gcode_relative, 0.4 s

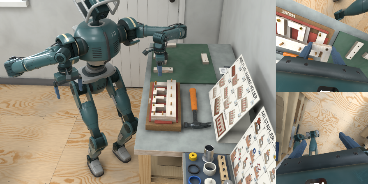R 344 -338 1042, 0 0 -100, 0 -100 0, 110. L 394 196 1002, 0 1 -100, -84 54 0, 62. Base. Camera 1597 -743 1899, -69 45 -56, 56 83 -3

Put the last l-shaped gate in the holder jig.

T2 G91 G1 X10.4 Y-26.7 Z-31.8 A0.0 B0.6 C-7.2 S52.8
